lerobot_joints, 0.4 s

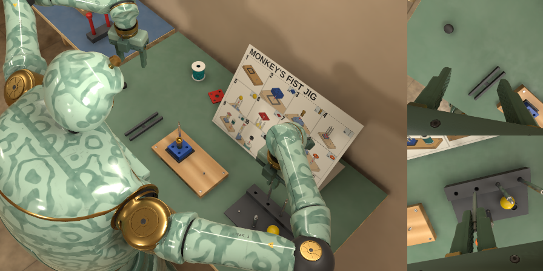R joints 114 63 -108 118 127 -102 86, 419 -292 157, -1 0 -100, -1 -100 0, 7. L joints 131 63 -119 122 -108 101 -129, 398 293 199, 0 1 -100, 48 -88 0, 66. Torso joints 332. Base. Camera -83 -549 1158, 39 41 -83, 73 -68 1
{"right_j1.pos": 114.2, "right_j2.pos": 62.6, "right_j3.pos": -107.9, "right_j4.pos": 118.0, "right_j5.pos": 127.5, "right_j6.pos": -101.8, "right_j7.pos": 85.9, "right_grip.pos": 6, "left_j1.pos": 131.2, "left_j2.pos": 63.4, "left_j3.pos": -119.1, "left_j4.pos": 122.3, "left_j5.pos": -108.4, "left_j6.pos": 101.5, "left_j7.pos": -128.5, "left_grip.pos": 60, "t1.pos": 331.7, "forward.pos": 0.0, "left.pos": 0.0, "turn_left.pos": 0.0}

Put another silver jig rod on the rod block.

{"right_j1.pos": 119.7, "right_j2.pos": 51.5, "right_j3.pos": -106.6, "right_j4.pos": 121.6, "right_j5.pos": 134.6, "right_j6.pos": -101.8, "right_j7.pos": 99.3, "right_grip.pos": 0, "left_j1.pos": 131.2, "left_j2.pos": 63.4, "left_j3.pos": -119.1, "left_j4.pos": 122.3, "left_j5.pos": -108.4, "left_j6.pos": 101.5, "left_j7.pos": -128.5, "left_grip.pos": 60, "t1.pos": 331.6, "forward.pos": 0.0, "left.pos": 0.0, "turn_left.pos": 0.0}
